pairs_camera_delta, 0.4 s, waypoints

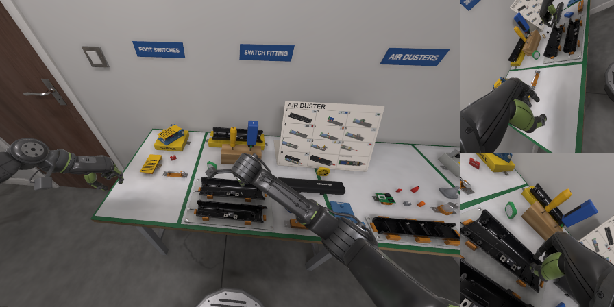R 46 107 666, 10 71 69, -2 -70 72, 2, tips 15 35 124, 16 59 125, 6 44 74, -10 40 66, -21 39 59. L -409 106 596, 0 71 70, -81 41 -42, 18, tips 15 -24 124, 15 -70 125, 6 -43 74, -10 -40 66, -22 -39 60. Base. Camera 636, 0 -71 -70

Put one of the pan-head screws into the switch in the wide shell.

R: position x=+3 y=+12 z=+13 rotation rx=-3.7 ry=-22.8 rz=-10.5 grip=+3 thumb thumb_x=+0 thumb_y=-1 thumb_z=+0 index index_x=-1 index_y=+1 index_z=+0 middle middle_x=+0 middle_y=+0 middle_z=+0 ring ring_x=+0 ring_y=+0 ring_z=+0 little little_x=+0 little_y=+0 little_z=+1 | L: position x=+0 y=+0 z=+0 rotation rx=+0.0 ry=-0.1 rz=+0.1 grip=+1 thumb thumb_x=+0 thumb_y=+1 thumb_z=+0 index index_x=+0 index_y=+0 index_z=+0 middle middle_x=+0 middle_y=+0 middle_z=+0 ring ring_x=+0 ring_y=+0 ring_z=+0 little little_x=+0 little_y=+0 little_z=+0 | base forward=+0 left=+0 turn_left=+0.0
